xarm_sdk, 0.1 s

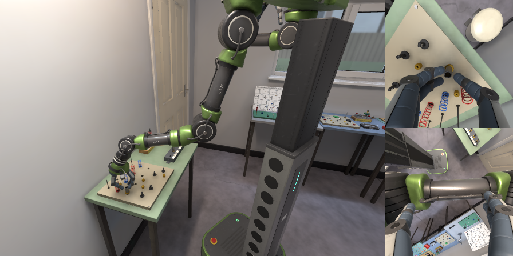R 249 -231 1642, 0 0 -100, 100 0 0, 126, tips 0 -75 146, 12 74 147, -12 74 147. L 362 601 891, -2 -10 -99, 24 97 -11, 17, tips 0 18 145, 12 -16 146, -12 -17 146. Base. Camera -365 775 1537, 70 -57 -43, -63 -78 2
right.set_servo_cartesian([249.4, -230.8, 1642.1, -179.9, 0.0, 90.0])
right.set_gripper_position(850)
right.move_thumb(0.0, -74.8, 145.6)
right.move_index(11.5, 73.6, 146.7)
right.move_middle(-11.5, 73.6, 146.7)
left.set_servo_cartesian([361.7, 601.4, 891.1, -173.9, 0.3, 166.2])
left.set_gripper_position(117)
left.move_thumb(0.0, 17.8, 145.4)
left.move_index(11.5, -16.5, 146.3)
left.move_middle(-11.5, -16.8, 146.1)
base.move(0.0, 0.0, 0.0)

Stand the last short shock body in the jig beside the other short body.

right.set_servo_cartesian([249.5, -230.7, 1642.1, -179.9, 0.0, 90.0])
left.set_servo_cartesian([361.8, 601.5, 876.1, -174.0, 0.3, 166.3])
left.set_gripper_position(66)
left.move_thumb(0.0, 12.8, 145.4)
left.move_index(11.5, -12.5, 146.3)
left.move_middle(-11.5, -12.8, 146.1)
base.move(0.0, -0.1, 0.0)
